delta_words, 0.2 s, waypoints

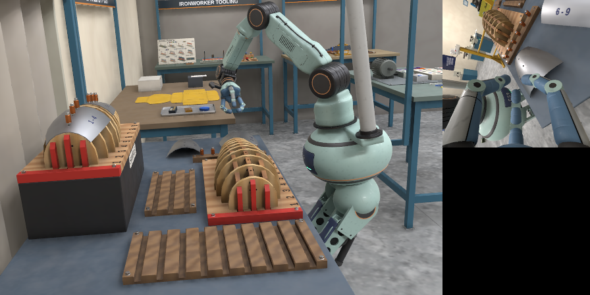R 34 380 1880, 11 48 -87, -1 88 48, 23, tips 0 -20 146, 17 9 147, -17 9 146. Base. Camera 517, -1 28 96, 100 5 0

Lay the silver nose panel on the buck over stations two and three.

R right 4 down 37 away 13 tipnear 8 cw 2 tipleft 1i500500500m500501500 B500500500
